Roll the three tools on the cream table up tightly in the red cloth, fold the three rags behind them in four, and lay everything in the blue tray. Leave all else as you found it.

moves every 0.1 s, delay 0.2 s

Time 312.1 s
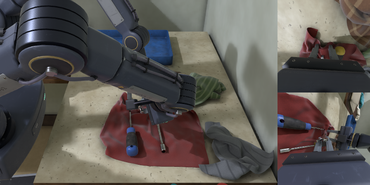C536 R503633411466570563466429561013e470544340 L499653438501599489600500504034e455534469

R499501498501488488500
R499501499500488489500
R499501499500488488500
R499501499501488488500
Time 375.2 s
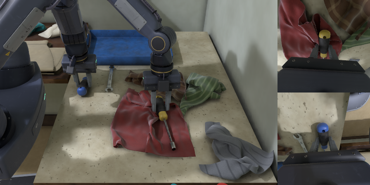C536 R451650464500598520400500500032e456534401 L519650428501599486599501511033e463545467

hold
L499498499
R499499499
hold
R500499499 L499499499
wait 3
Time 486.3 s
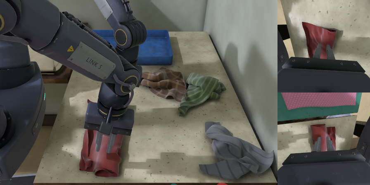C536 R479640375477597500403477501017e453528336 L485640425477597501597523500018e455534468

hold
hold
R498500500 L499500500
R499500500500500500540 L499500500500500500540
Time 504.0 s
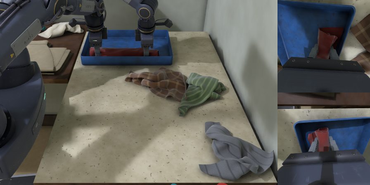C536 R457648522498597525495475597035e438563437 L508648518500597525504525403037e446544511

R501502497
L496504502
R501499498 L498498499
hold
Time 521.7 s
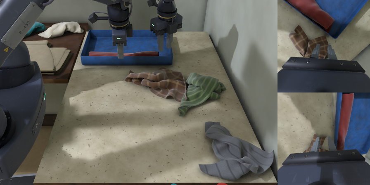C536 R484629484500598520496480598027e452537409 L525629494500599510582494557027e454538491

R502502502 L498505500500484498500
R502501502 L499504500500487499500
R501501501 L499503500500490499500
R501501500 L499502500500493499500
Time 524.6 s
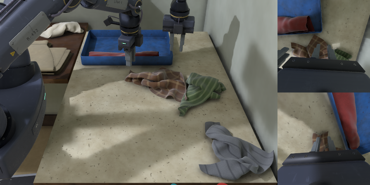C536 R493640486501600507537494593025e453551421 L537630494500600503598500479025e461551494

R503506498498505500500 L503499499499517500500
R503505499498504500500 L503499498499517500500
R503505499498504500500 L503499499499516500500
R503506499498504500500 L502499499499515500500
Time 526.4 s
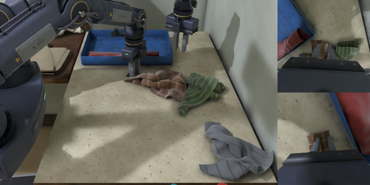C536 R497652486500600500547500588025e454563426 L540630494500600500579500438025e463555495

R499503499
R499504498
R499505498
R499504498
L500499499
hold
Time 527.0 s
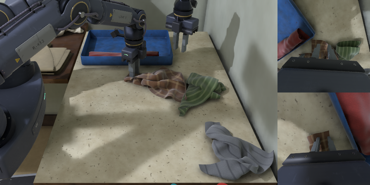C536 R497653486500600500547500588025e454564426 L540630494500600500579500438025e463556495

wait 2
R498504498500500500493
R498503496
R497503494
R496504492
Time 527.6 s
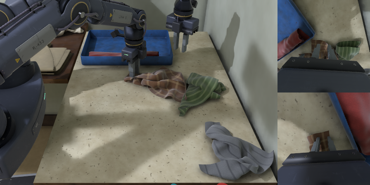C536 R496653486500600500547500588025e454563426 L540630494500600500579500438025e463556495

R496503494500500500493
hold
R498503497500500500496
hold
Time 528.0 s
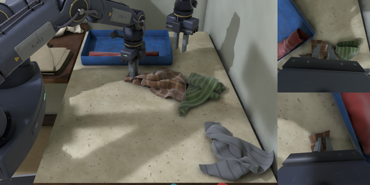C536 R496653484501600501547499588011e454561425 L540630494500600500579500438025e463556495

R498504498500500500497
hold
hold
hold
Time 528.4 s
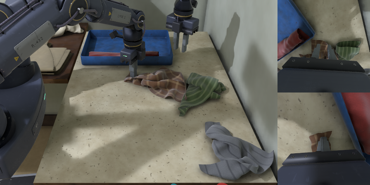C536 R496653484501600501547499588000e454560425 L540630494500600500579500438025e463556495

R498501498
R498499498
R497494497499499501500
R496487497499498501500 L498499499
R495482497500497500500 L497499499
R494482496500495500500 L497500500
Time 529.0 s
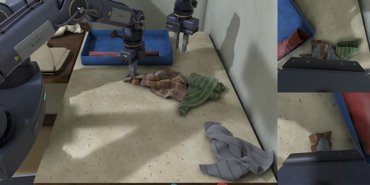C536 R495652483500600500547500588000e454559425 L540630494500600500579500438025e463556495

R492483495500493500500 L496501500
R489485493500491500500 L494503500
R488487492500490500500 L492503499
R487488490500489500500 L491503499
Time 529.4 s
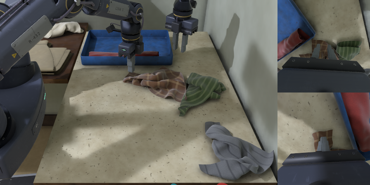C536 R493645482500600500540500592000e452552422 L539630494500600500579500438025e462554496

R487489490500488500500 L492503499
R487489490500488500500 L492504500
R487489491499489501500 L491505500
R489490491500490501500 L490506500
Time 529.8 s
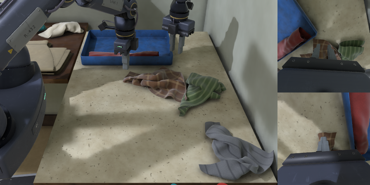C536 R487640479500600500524500597000e451544418 L536632494500600500579500438025e460552497

R491491491500491500500 L489509500
R493493492500492500500 L488513500
R494494493500494500500 L487516500
R495496493500496500500 L487515500
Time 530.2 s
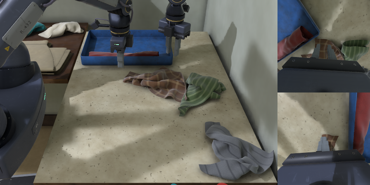C536 R483637475500600500510500599000e449540415 L532636494500600500579500438025e458550500

R497496495500497500500 L491509500
hold
hold
R500500499
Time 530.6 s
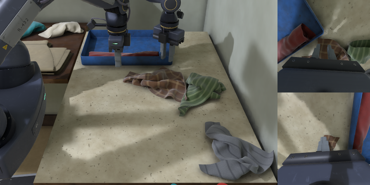C536 R482635473499600500504500600000e449538414 L528641495500600500579500438025e457550501

hold
hold
L499501498500501500504
L499503498
L498506499
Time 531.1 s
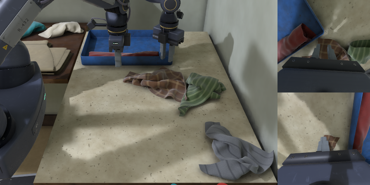C536 R482635473499600499504501600000e449538414 L528641495500600500578500438025e457550501

L497508499
L497511499501500500500
L497513498501501500500
L498513498
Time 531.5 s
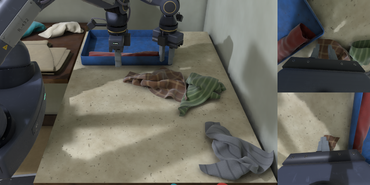C536 R482635473499600499504501600000e449538414 L528645495500600500578500438029e457551501

L498513499
L498511500
L499509500500500500500
L499506499
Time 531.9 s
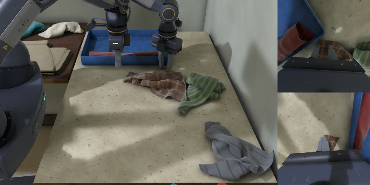C536 R482635473499600499504501600000e449538414 L527650494500600501578500437029e459554502

L499504499
hold
hold
hold
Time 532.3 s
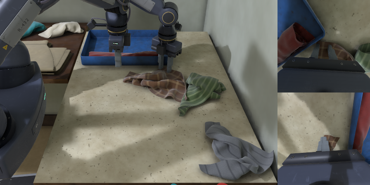C536 R482635473499600499504501600000e449538414 L527653495500600500578500437029e459555502

L500500499
L500501499
L499503499
L499503499
L499504499
hold
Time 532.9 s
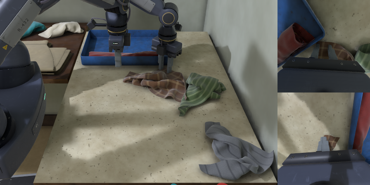C536 R482635473499600499504501600000e449538414 L527653494500600500578500437029e459555502

L498503499
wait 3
L499503499500500501493
hold
hold
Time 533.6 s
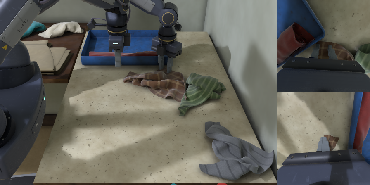C536 R482635473499600499504501600000e449538414 L527653494500600500578500437029e459556502

L498503499500500500493
hold
L497503500500500501494
hold
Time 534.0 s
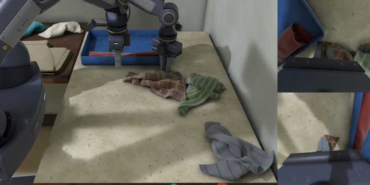C536 R482635473499600499504501600000e449538414 L528653494500600500578500437016e459556502

L498503499500500500496
hold
L498503499500500500497
hold
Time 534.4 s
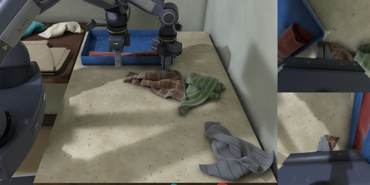C536 R482635473499600499504501600000e449538414 L527653495500600500578500437003e459555502

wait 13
L498502499500500501540
L498501499500500501540
L498500499500500500540
L498499499500499500540
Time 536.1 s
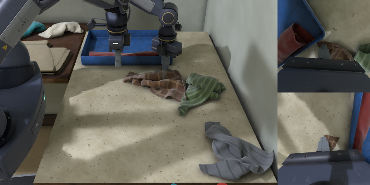C536 R482635473499600499504501600000e449538414 L527653495500600500578500437000e459556502

L499497499500499500536
L500496498
L501495497
L501496497
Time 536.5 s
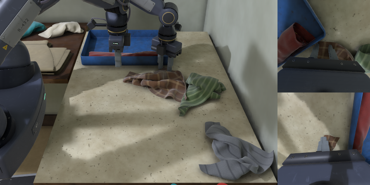C536 R482635473499600499504501600000e449538414 L527653495500600500578500438046e459555502

L502498497
L502499497
L501501497
L500502498
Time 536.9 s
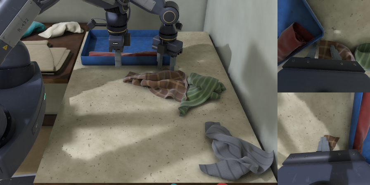C536 R482635473499600499504501600000e449538414 L528652494500600500578500438046e460555501

L500503498
L500502499
L499502499
hold
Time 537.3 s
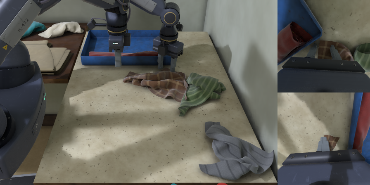C536 R482635473499600499504501600000e449538414 L529653493500600500578500438046e460556501

hold
hold
L499501499
L499502499
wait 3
L498503499
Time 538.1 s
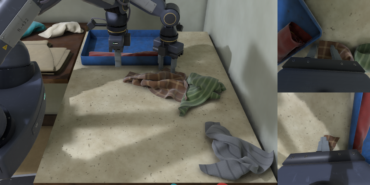C536 R482635473499600499504501600000e449538414 L529653493501600500578499438046e460556501

hold
L498502500
hold
hold
L498502499501500501493
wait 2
L498502499500500501504
L498502499500500501504
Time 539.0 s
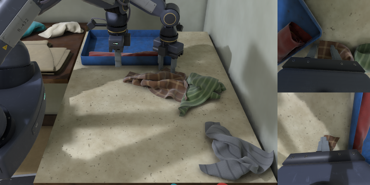C536 R482635473499600499504501600000e449538414 L529653493500600500578500438046e460556501

L498502500500500501504
L498503499500500501504
L498503499501500501504
hold
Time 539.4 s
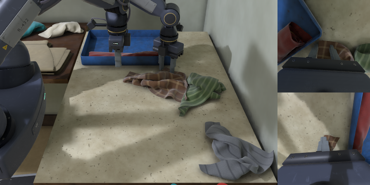C536 R482635473499600499504501600000e449538414 L529653493500600500578500438033e460556501

L498502499
L498502499500500501500
hold
hold
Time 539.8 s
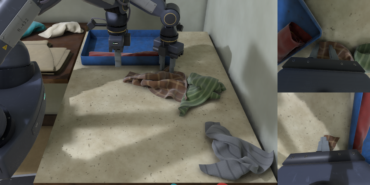C536 R482635473499600499504501600000e449538414 L529653493500600500578500438030e460556501

L498503499
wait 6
L498502500
hold
hold
L498503499
hold
hold
hold
hold
L498502499500500501493
hold
hold
L498503499501500500504
L498503499501500500504
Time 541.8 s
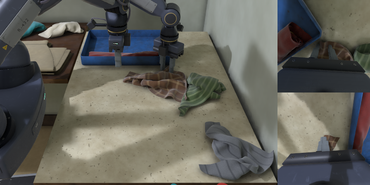C536 R482635473499600499504501600000e449538414 L529653493500600500578500438030e460557501

L497502500500500501504
L498502499500500501504
L498503499
hold
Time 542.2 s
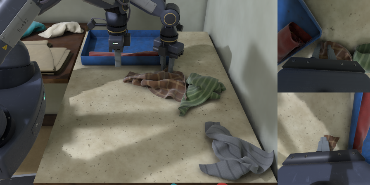C536 R482635473499600499504501600000e449538414 L529653493500600500578500438024e460557501

L497502500500500501493
hold
hold
L498503499500500501504
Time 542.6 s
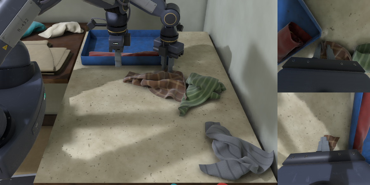C536 R482635473499600499504501600000e449538414 L529653493500600500578500438018e460556501

hold
L497503499501500501496
L498502499
hold
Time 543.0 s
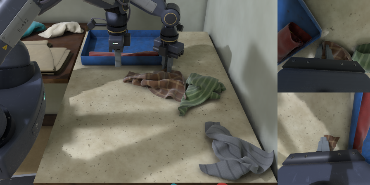C536 R482635473499600499504501600000e449538414 L529653493500600500578500438012e460557501

L498503499500500501504
L498503499500500500504
L498503499500500500504
hold
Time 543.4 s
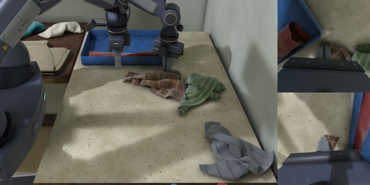C536 R482635473499600499504501600000e449538414 L529653493500600500578500438005e460557500

L498502499500500501504
L498502499500500501504
L498503499
hold
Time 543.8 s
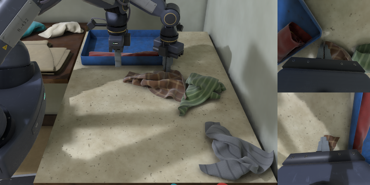C536 R482635473499600499504501600000e449538414 L529653493500600500578500438003e460557500

hold
hold
hold
L498502499
hold
L498503499
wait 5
R500499500500501500540 L498500499
R502500502500503500540 L499497499
R504500505500506500540 L502491499
R505500507500508499540 L504484499500501500500
R507501509501510499535 L506479499
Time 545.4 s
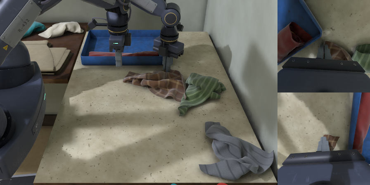C536 R483636474499600499508501600010e450539415 L529652493499600500578501438003e460556500

R508503511501511499500 L507477499
R510504512500512500500 L509477499
R509505512500512500500 L510478500
R509507512501513500500 L511479500
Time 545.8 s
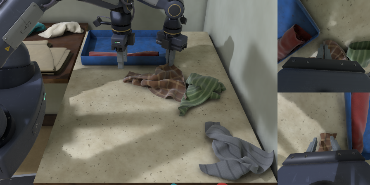C536 R487637479500600500524500597045e450544419 L532643493499600500578501437003e460554499

R509508512501513499500 L511478500
R508507511500512500500 L510481500
R507506509500511500500 L509484500
R505505506500508500500 L506489499
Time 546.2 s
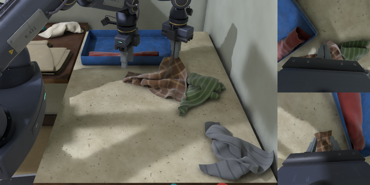C536 R491640484500600500541500591045e451552423 L537635494499600500578501437003e462555496

R503503504500504499500 L504492499
R500500502500502499500 L501495499
hold
R499499499501500500500
